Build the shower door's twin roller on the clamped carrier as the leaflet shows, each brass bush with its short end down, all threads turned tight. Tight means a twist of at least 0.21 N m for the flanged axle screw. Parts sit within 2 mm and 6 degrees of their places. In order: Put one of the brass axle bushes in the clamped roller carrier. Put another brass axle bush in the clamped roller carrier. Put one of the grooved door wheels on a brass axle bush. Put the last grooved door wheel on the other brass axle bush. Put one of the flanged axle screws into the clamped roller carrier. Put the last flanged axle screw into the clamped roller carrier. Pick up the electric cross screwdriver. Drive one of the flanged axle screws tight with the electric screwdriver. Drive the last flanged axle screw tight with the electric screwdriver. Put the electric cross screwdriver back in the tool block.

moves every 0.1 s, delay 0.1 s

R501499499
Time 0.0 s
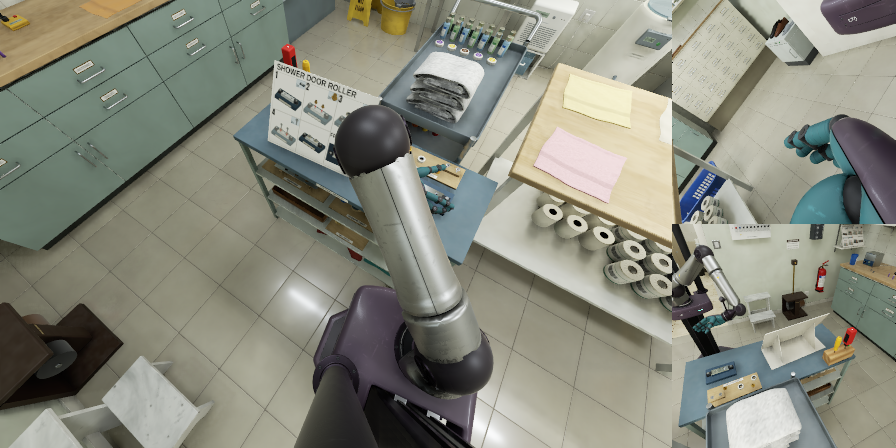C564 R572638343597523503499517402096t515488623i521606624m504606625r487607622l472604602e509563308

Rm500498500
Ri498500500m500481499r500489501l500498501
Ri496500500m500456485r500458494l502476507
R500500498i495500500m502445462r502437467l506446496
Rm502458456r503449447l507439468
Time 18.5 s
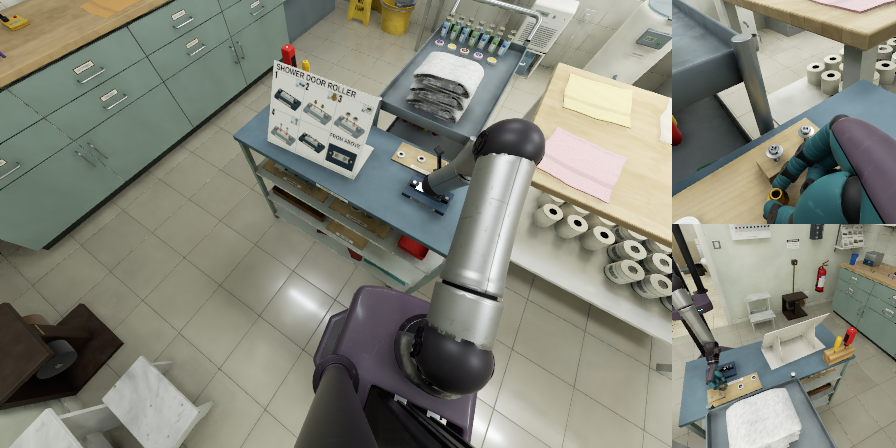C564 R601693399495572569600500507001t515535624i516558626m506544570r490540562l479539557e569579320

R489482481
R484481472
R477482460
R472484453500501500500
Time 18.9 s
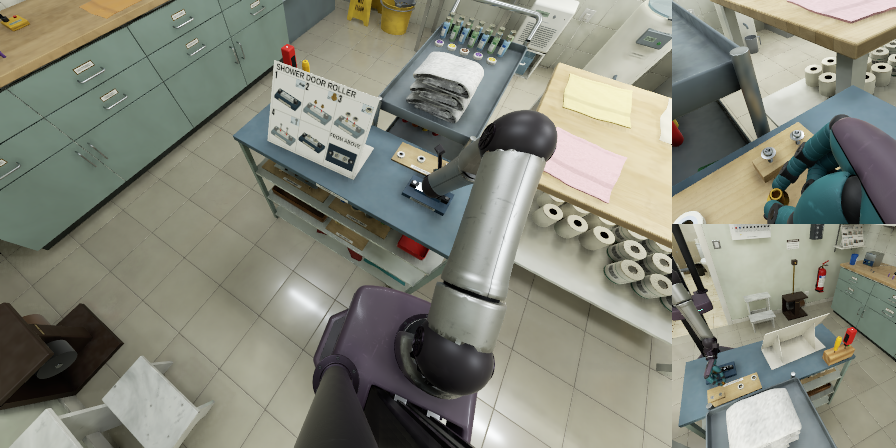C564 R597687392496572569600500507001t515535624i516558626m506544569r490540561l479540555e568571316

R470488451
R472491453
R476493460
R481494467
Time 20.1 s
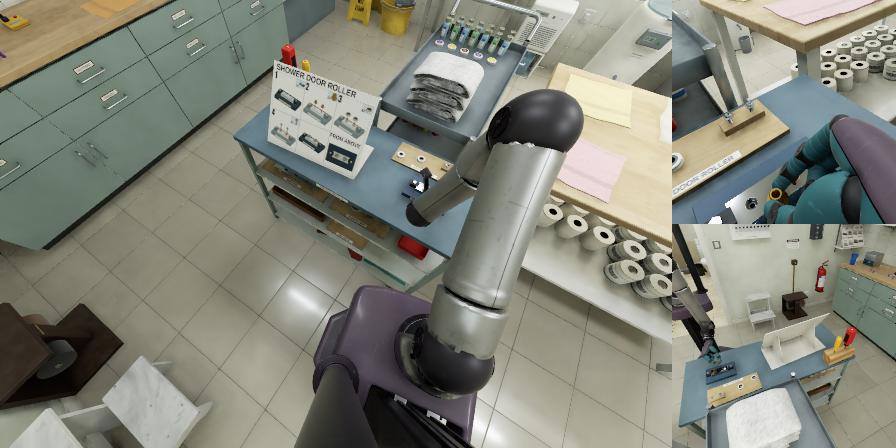C564 R581681368496572570600500506001t515535624i516558626m506544568r490541560l478540555e563561312

R499506517
R499509520
R499510518
R500510512
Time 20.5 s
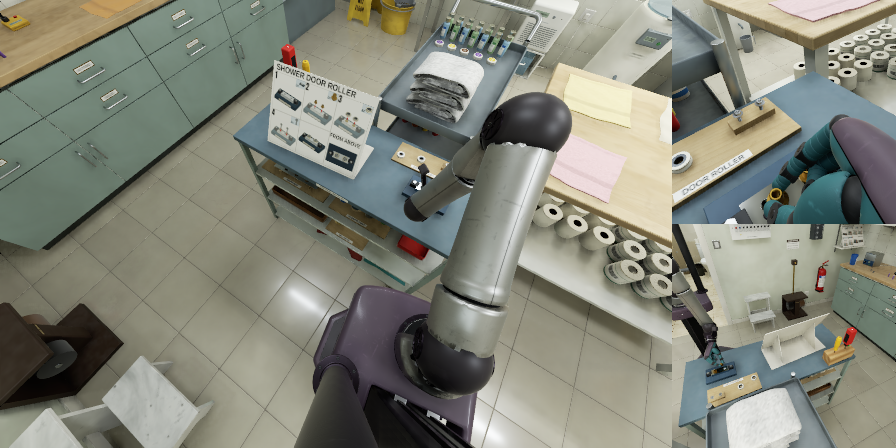C564 R581684375496572569600500506001t515535624i516558626m506544568r490541560l478540555e562565314

R501508507
R501506503
R502505502
R502505501
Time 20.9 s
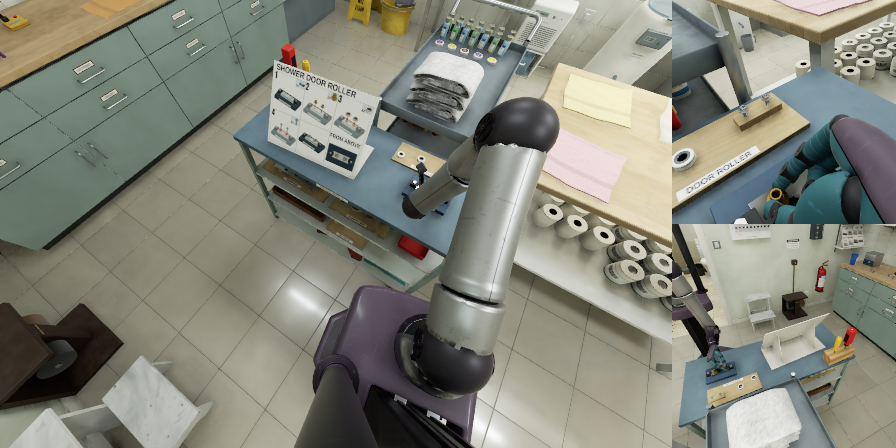C564 R581687377496572569600500506001t515535624i516558626m506544568r490541560l478540555e563568316

R502505500
R501505499t502504499
hold
hold
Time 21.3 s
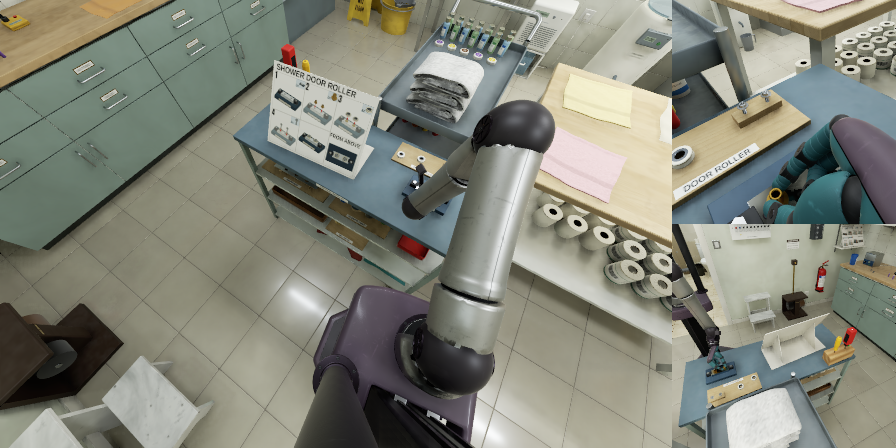C564 R581689377496572570600500506001t517535624i516558626m506544568r490541560l478540555e563569317

hold
Rt500502499i500498499
Rt499500500i500501500
R500500499t500498500i500502500
Rt500496500i500504500
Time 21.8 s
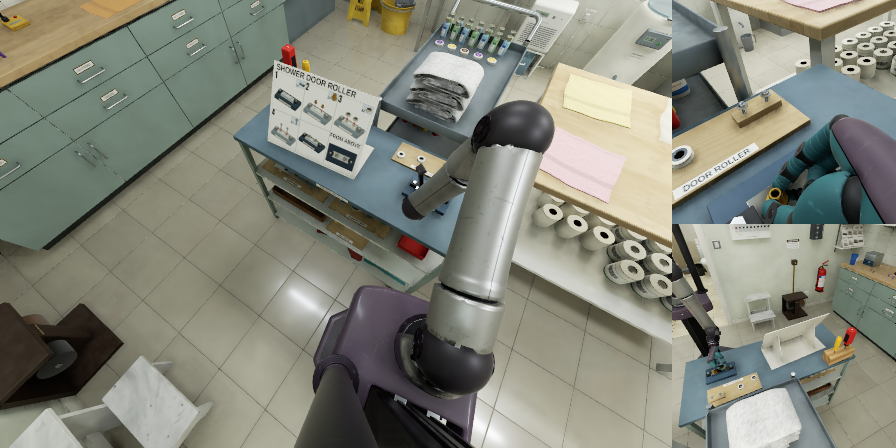C564 R581689377496572570600500506002t517535624i516559625m506544568r490541560l478540555e563569317

Rt499489500i499511500m500500502r500500501l500500501
Rt499480500i499520500r500499503l500500502
Rt498480499i499520499m500500502r500499504l500500503
Rt498481500i499516499m500500502r500499503l500500502
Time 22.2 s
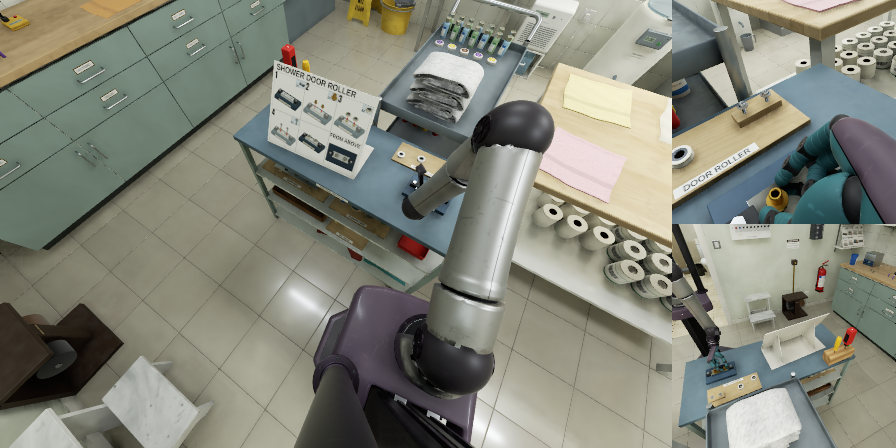C564 R581689377496572570600500506020t517523624i516572625m506544569r490541562l478540556e563569317

Rt499497500i499504500m500500504r500500502l500500502
Rt500504501i500496501m500500504r500500502
Rt500507501i500493501
Rt500504500
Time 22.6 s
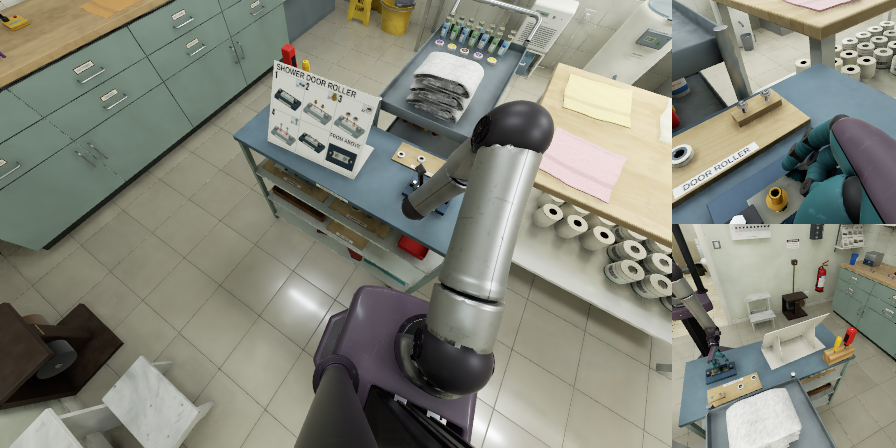C564 R581689377496572569600500506031t515515624i515579625m506544574r490540565l478540558e563569317

Rl501499501
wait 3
R500496499
R500492499
R501487503
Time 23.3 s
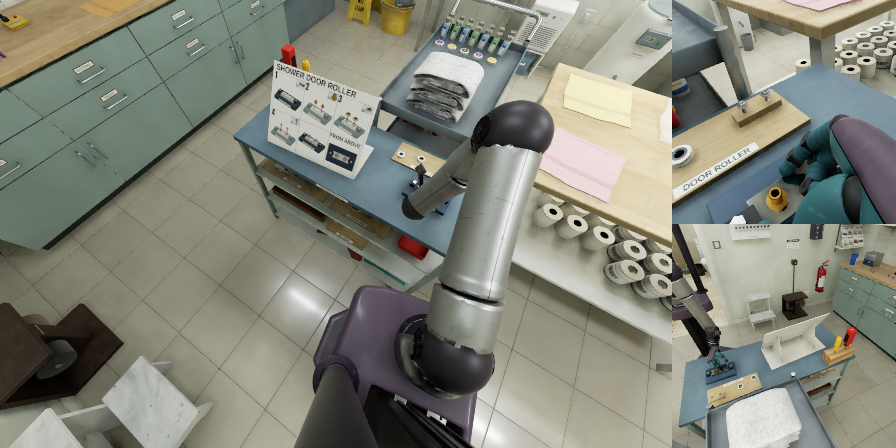C564 R581688377496572569600500506027t515518624i515576626m506544574r490540566l479539559e563568317

R502484510500499500500
R505486523500497500500
R507491538500496500500
R510498549500495501500
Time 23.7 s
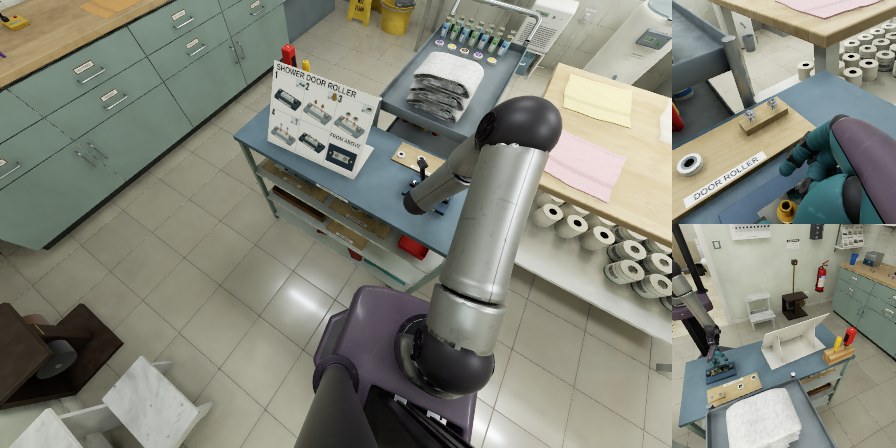C564 R582684382495572569600500508027t515518624i515576626m506544574r490540566l479539559e563566316

R510503553500494501500
R510506549500494500500
R508506541501495500500
R506505532
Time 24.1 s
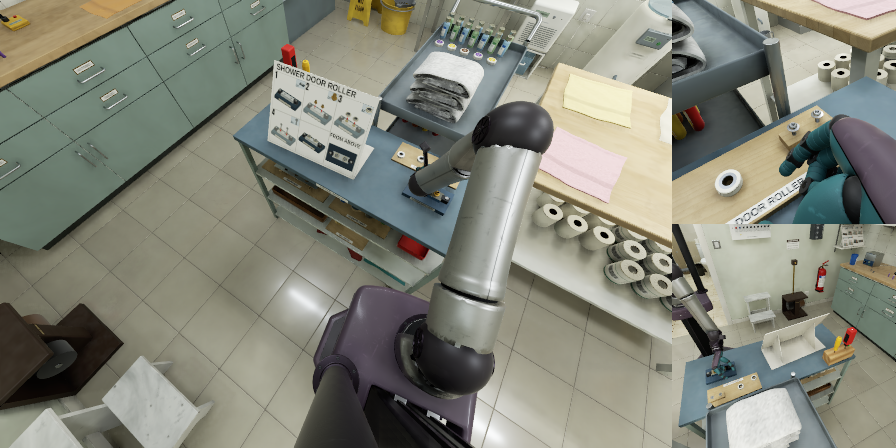C564 R586685399490572569599500514027t515518624i515576626m506544574r490540566l479539559e564572319

R505504525500498500500
R503502517
R502501509500499500500
hold
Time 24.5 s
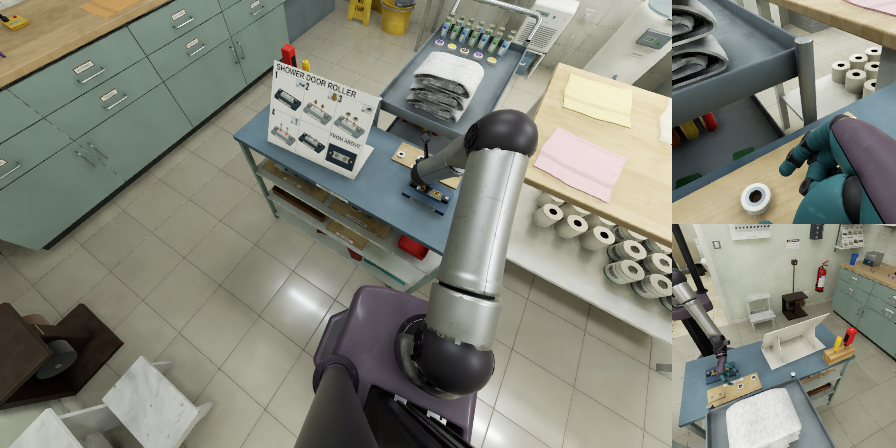C564 R587687408488572568599500517027t515518624i515576626m506544574r490540566l479539559e563576321

hold
hold
R500502503
R501505507
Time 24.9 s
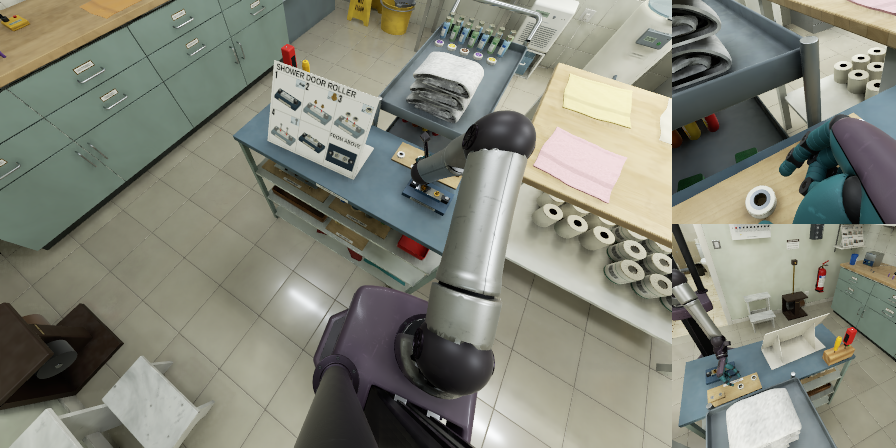C564 R587687409488572569599500517027t515518624i515576626m506544574r490540566l479539559e563577321

R501510513
R502513515
R501514514
R501514510
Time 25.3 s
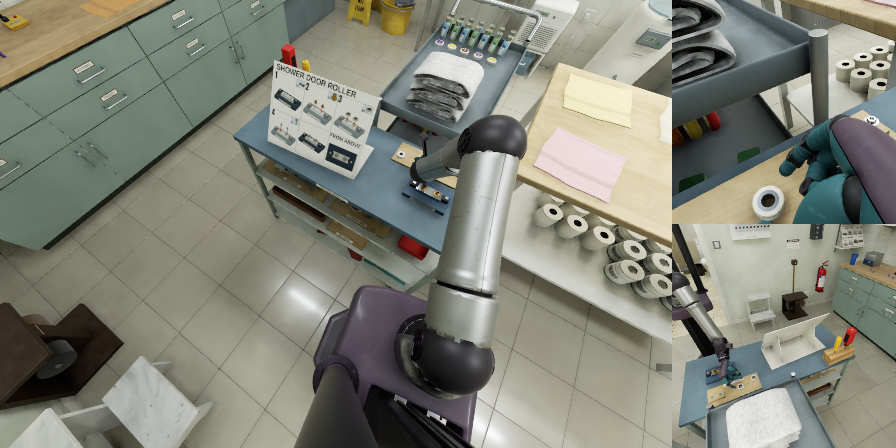C564 R588691413488572568599500517027t515518624i515576626m506544574r490540566l479539559e563582324

R501512505
R501510502
hold
hold
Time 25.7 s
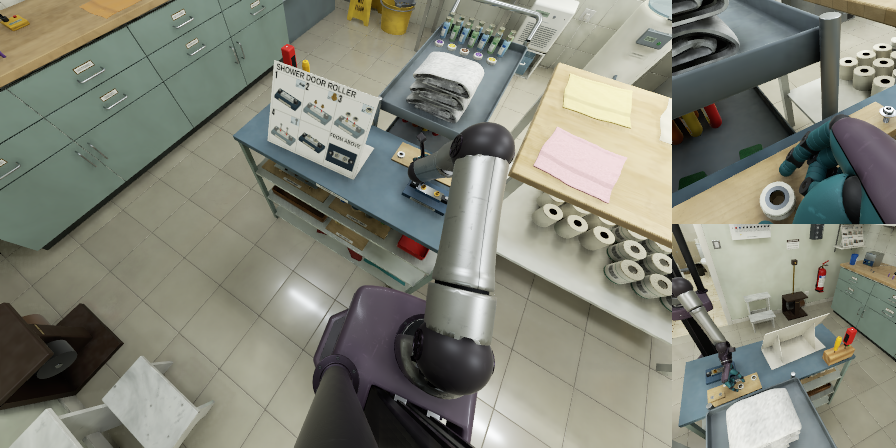C564 R588695415488572568599500517027t515518624i515576626m506544574r490540566l479539559e563586325

hold
Rt500504500i500495500
hold
Ri500494500
Rt500504500i500494500
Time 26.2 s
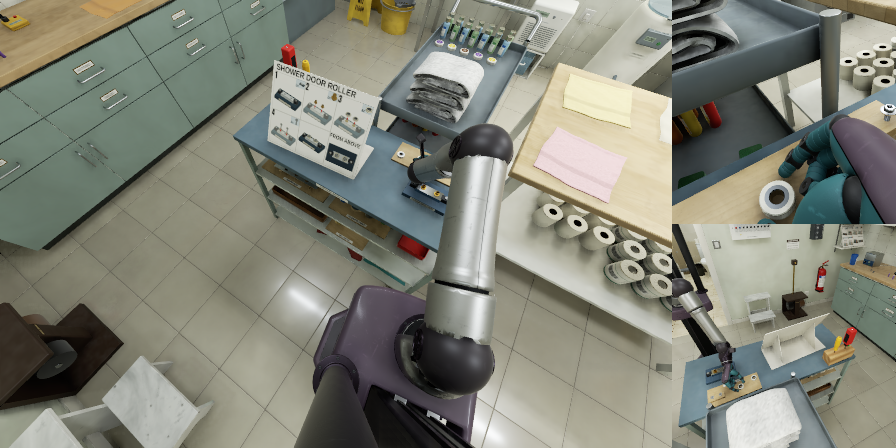C564 R588695416488572569599500517022t516521624i515572626m506544574r490540566l479539559e563587325

Rt499504500i499494500
Ri499493499
Rt499504500i500493499
Rt500501500i500495499
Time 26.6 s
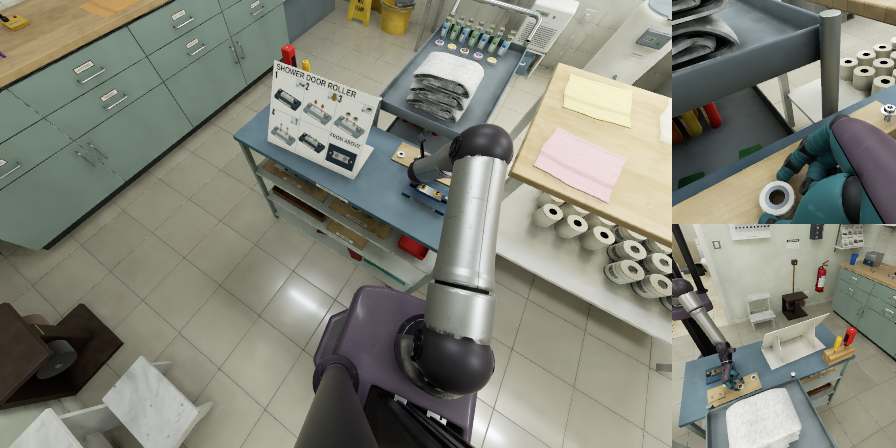C564 R588695416488572569599500517017t515524624i515568626m507544574r490540566l479539559e563587325

Rt500506499i501493499m500500498r500500498l500500498
Ri501493498m500500497r500500497
Rt500507498i501492498m500500497l501500497
R500497498t500506499m500500497r500500497
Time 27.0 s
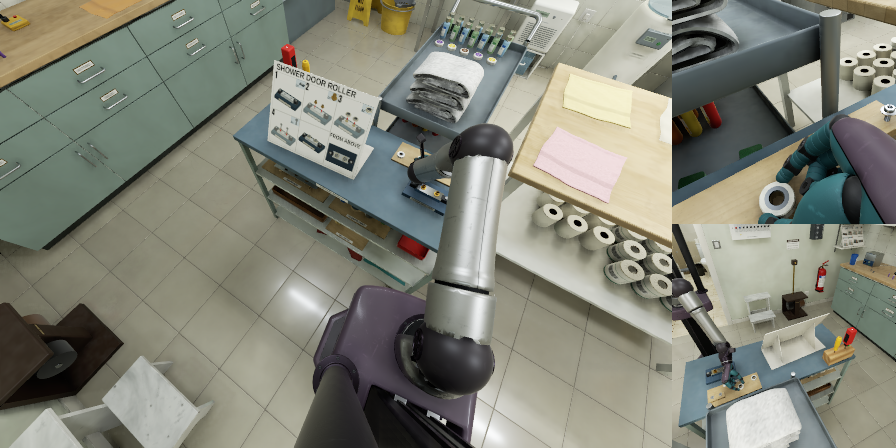C564 R588695416488572569599500517016t516524624i515566626m507544572r490540564l479539558e563587325

R500493498m500500497r500500497l500500498
R499487494t500505499i501494499m500500497l500501498
R499483489500501500500i501495499r500501498
R498481478500502500500i500495499
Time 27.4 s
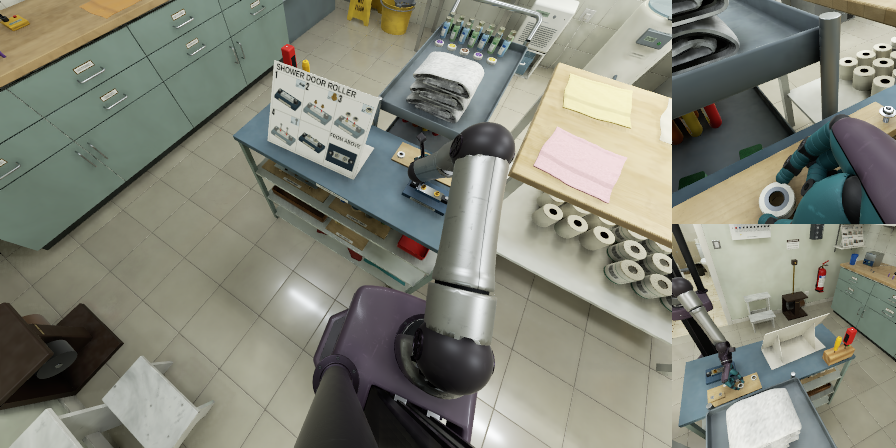C564 R588693414488572568599500517016t515523624i515566625m507544568r490540561l479540555e563583324

R497480468t500506499
R495481455500503500500
R493482445500504500500
R492485438500505500500
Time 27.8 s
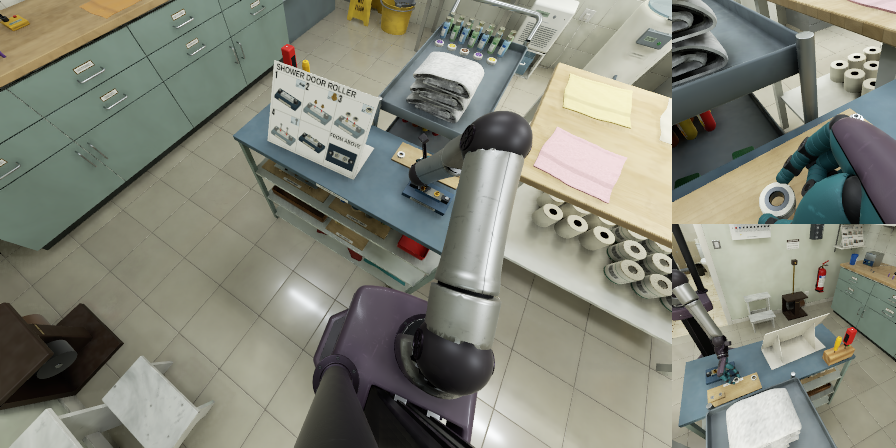C564 R586686403490572569599500514016t515524624i515566626m507544568r491541560l479540554e563573319

R491486437500505500500
R492488440500504500500
R493490445500503500500t500507499i501494499r499501500
R495492454500503500500
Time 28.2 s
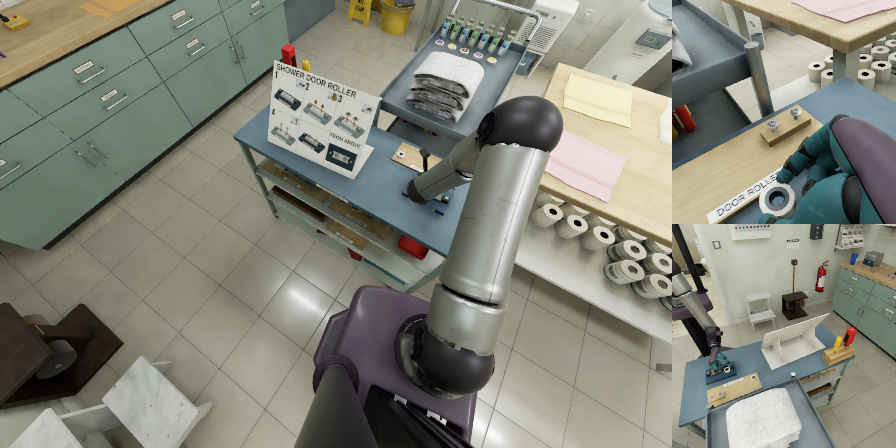C564 R582682383494572569600500509016t515524624i515566626m507544568r491541560l479540554e563563313

R495493462i501493499m500500499r499501499
R496495471l500501499
R497496477500501500500t500506499i501494499
R499498486t500505499
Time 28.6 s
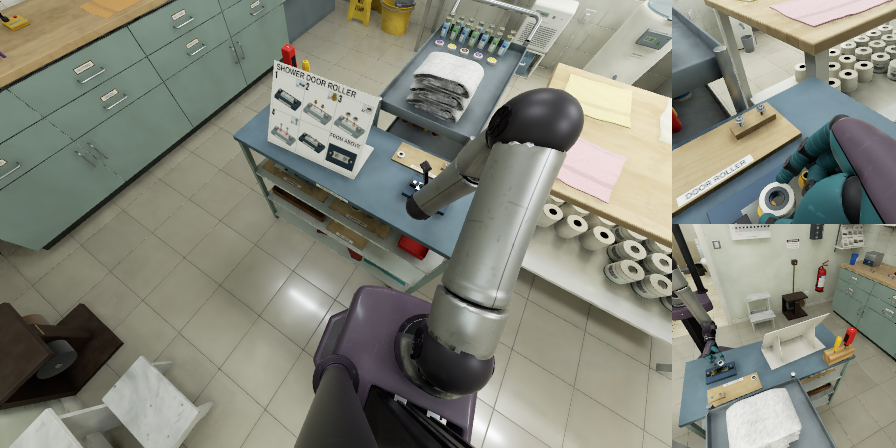C564 R580680370496572569600500506016t515524624i515566626m507544567r490542559l479541554e562560311

Rm500500501r500500501l500499501
R500499498
Rt500506499
hold
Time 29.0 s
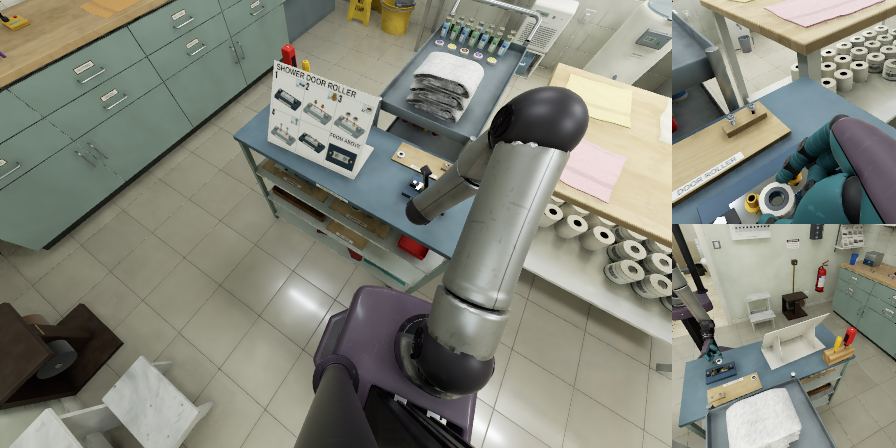C564 R580680368496572569600500506016t515524624i515566626m507544568r490542560l478540555e562559310

hold
R501500504
R502502509
R502505517
R501508520
R501509518
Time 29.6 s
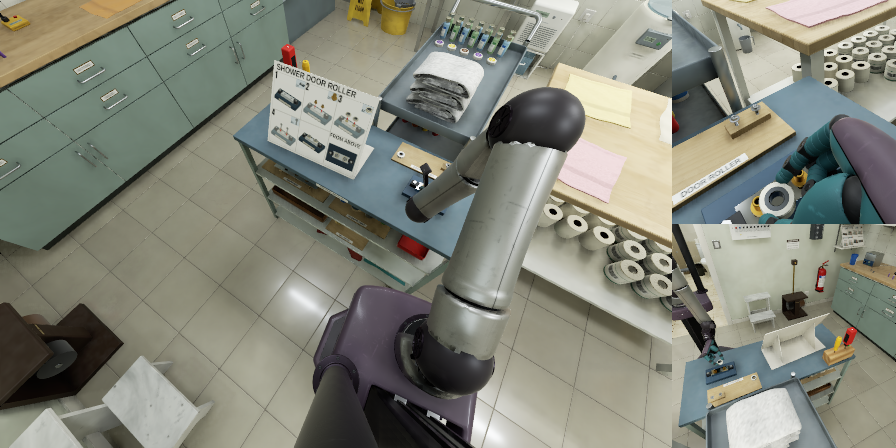C564 R581681372496572569600500506016t515524624i515566626m507544568r490542560l478540555e562562312

R501509512
R502508506
R502506503
R502505502
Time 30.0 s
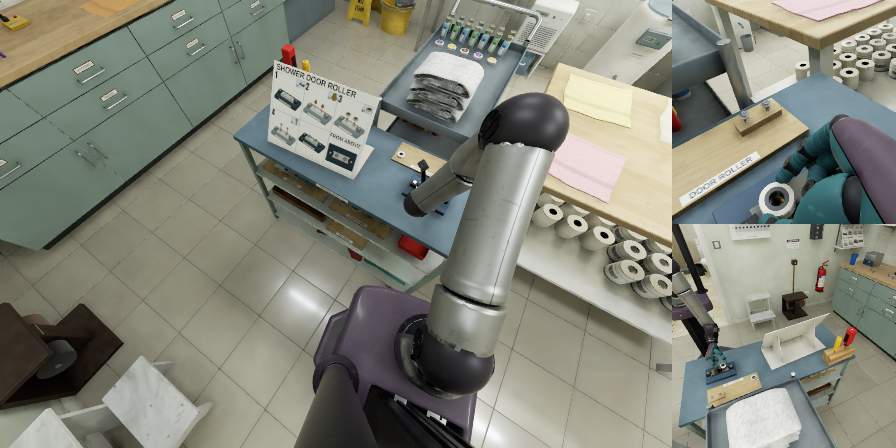C564 R581684377496572569600500506016t515524624i515566626m507544568r490542560l478540555e562565315

R502505502
R502506500
R501507499
R501507499
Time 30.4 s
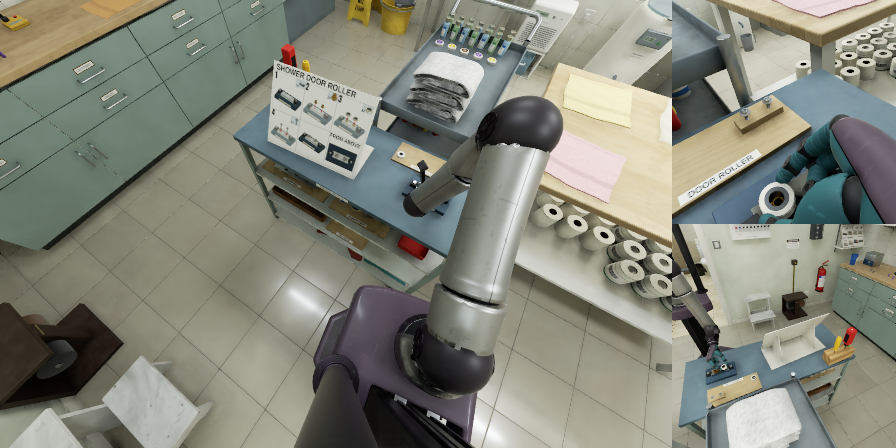C564 R582686377496572569600500506016t515524624i515566626m507544568r490542560l478540555e563567316

R500506499
hold
hold
hold
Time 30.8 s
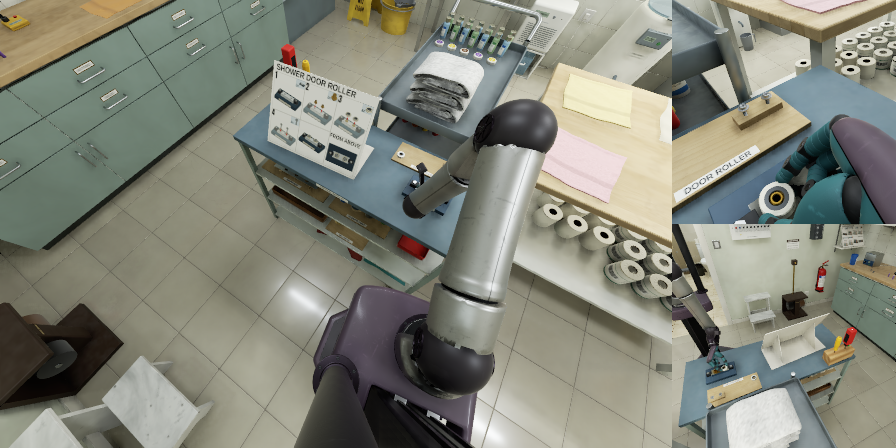C564 R581688377496572569600500506017t516524624i515567626m507544568r490542560l478540555e563568317

Rt500503499i500497499
Rt499500500i500499500
Rt500498500i500502500
Rt500496500i500504500
Rt500491500i500511499m500500502r500500501l500500501
R500499499t500494500i500509499r500499503l500500502
Rt500498500i500505500m500500505r500498503l500500503
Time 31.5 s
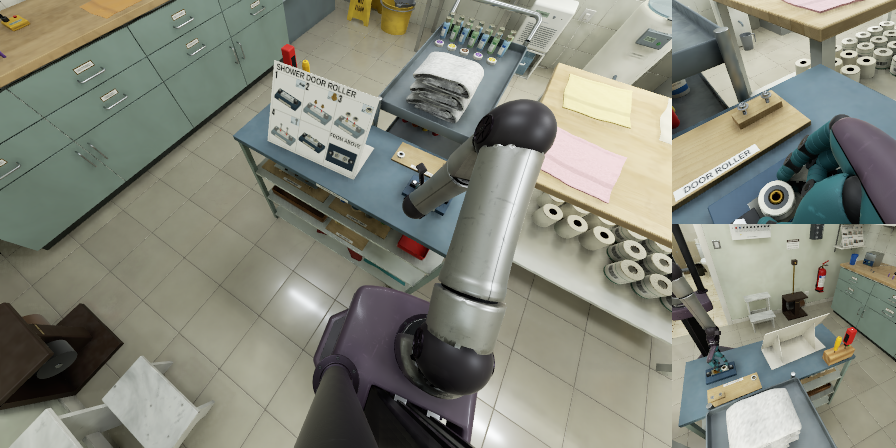C564 R581688377496572569600500506026t515518624i515574626m507544569r490541561l478540555e563568317

Rr500499503l501500502
Rt500502500i500499500m499500504r500500502l501500502
Rr500500502
R500499499r500500502
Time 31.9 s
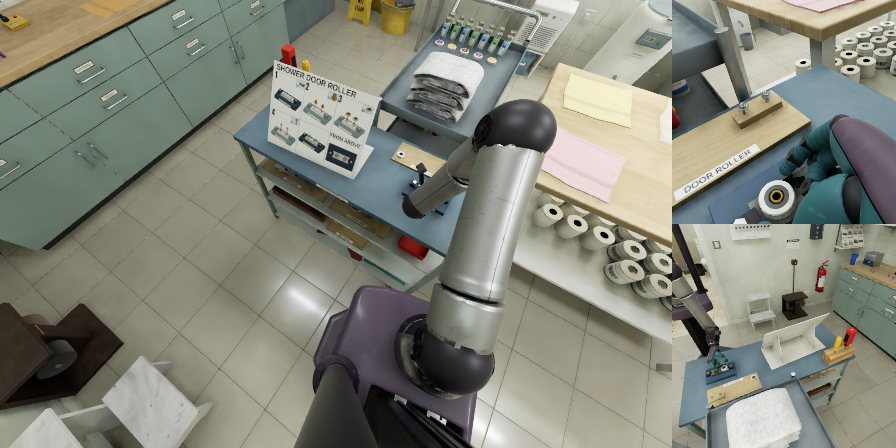C564 R581688377496572569600500506027t515518624i515576625m506544574r490540566l478540559e563568317

Rl500499501
R499496499
R499492499
R498489503
R496488510500498500500l501500500
R492490522500496500500
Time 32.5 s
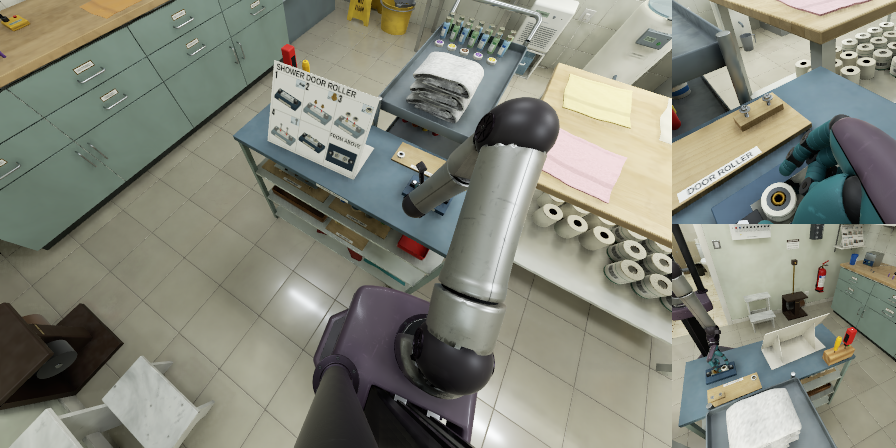C564 R581686378496572569600500506027t515518624i515576625m506544574r490540566l478539559e562566316

R488492534500494500500
R484495544501492500500
R482497551501490500500
R481499553500490500500
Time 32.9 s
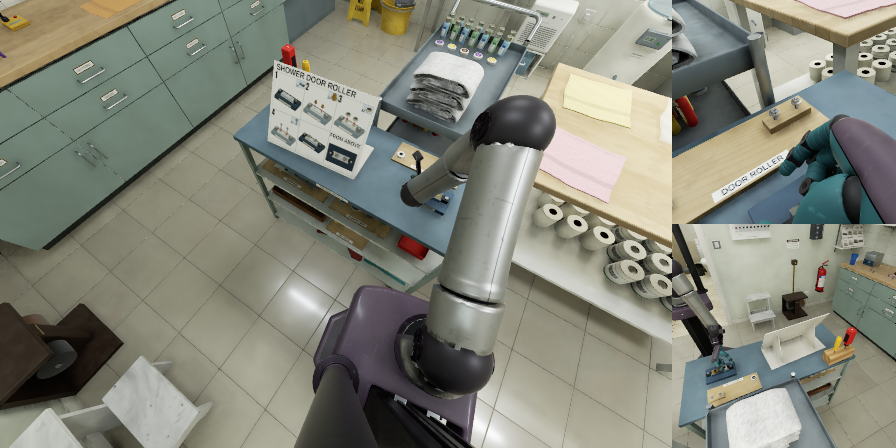C564 R577683390491572569599500513027t515518624i515576625m506544574r490540566l479539559e560568317

R482501551500490500500
R484502544500491500500
R487504536500493500500
R490505527500495500500
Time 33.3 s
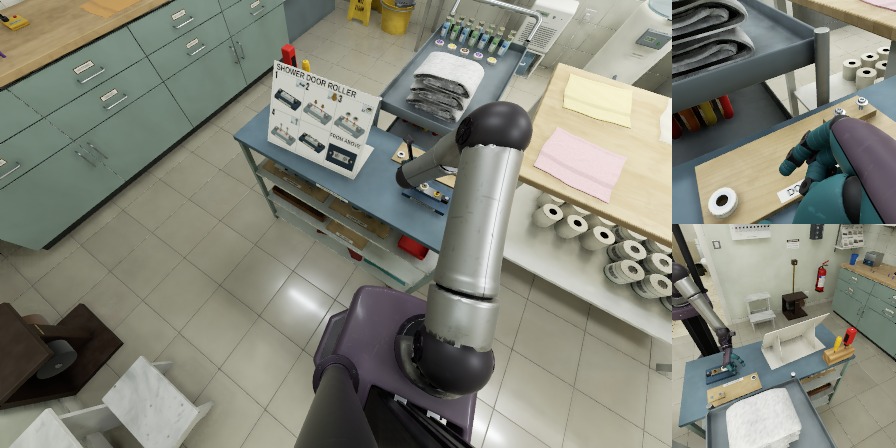C564 R571684408483572567597500524027t515518624i515576625m506544574r490540566l479539559e557574321

R493507520
R496506512501498500500
R498503506
hold
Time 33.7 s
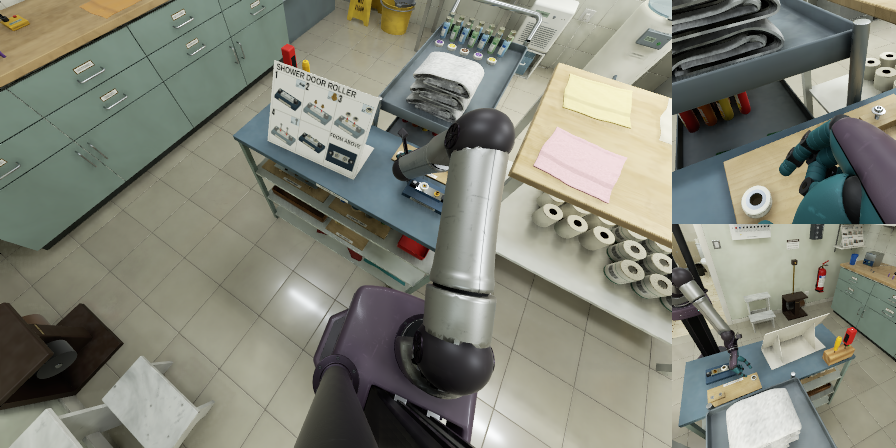C564 R569687415481572567596500528027t515518624i515576625m506544574r490540566l479539559e556578323

hold
hold
R500502503
R500505507
R500510513
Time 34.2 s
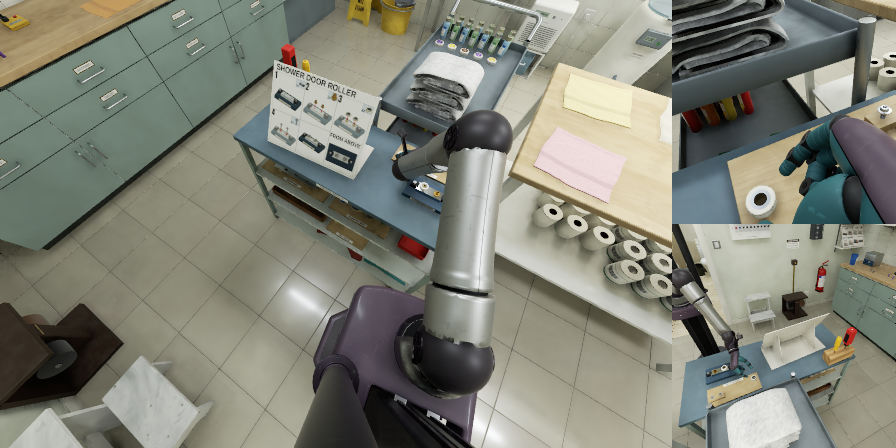C564 R568687416481572567596500528027t515518624i515576625m506544574r490540566l479539559e556579324

R500512515
R500514514
R500514511500500501500
R501512506
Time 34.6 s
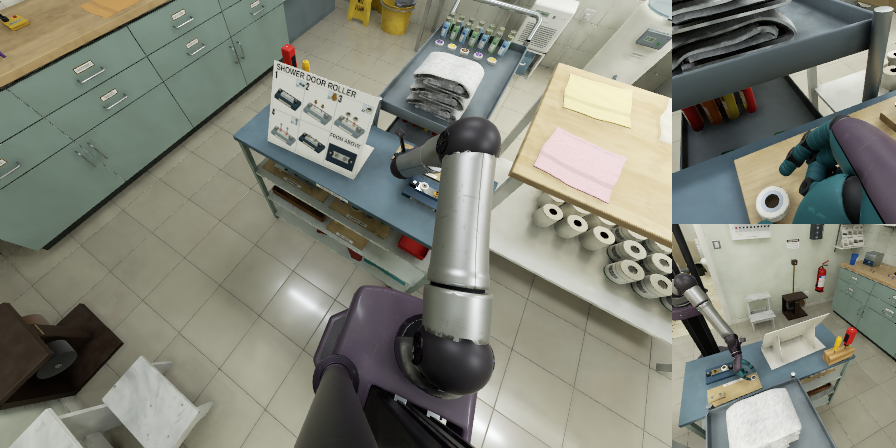C564 R568692421481572567596500528027t515518624i515576625m506544574r490540566l479539559e555585326

R501510502
R501506499500500500500
hold
R500500499
